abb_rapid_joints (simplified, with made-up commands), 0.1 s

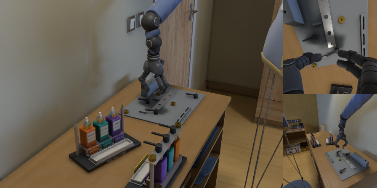R joints 89 66 -120 115 -62 -14 1, 568 -450 111, 0 0 -100, -71 71 0, 42, tips 0 -34 159, 15 31 160, -15 31 160. Torso joints 876. Base. Camera 705 1090 841, -5 -90 -43, -100 5 1
MoveAbsJ [88.7,66.1,-120.0,115.2,-61.5,-13.5,0.9], v10, fine, tool0;
g_MoveTo 41.7;
Set_thumb [0.0,-33.6,158.9];
Set_index [15.2,30.6,159.9];
Set_middle [-15.2,30.7,159.7];
Set_torso [876.2];
Set_base [0.0,0.0,0.0];

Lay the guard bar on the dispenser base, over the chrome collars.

MoveAbsJ [87.9,69.4,-120.5,115.2,-60.4,-14.1,-5.6], v300, fine, tool0;
g_MoveTo 41.2;
Set_thumb [0.0,-33.0,158.0];
Set_index [15.2,31.4,159.9];
Set_middle [-15.2,31.0,160.2];
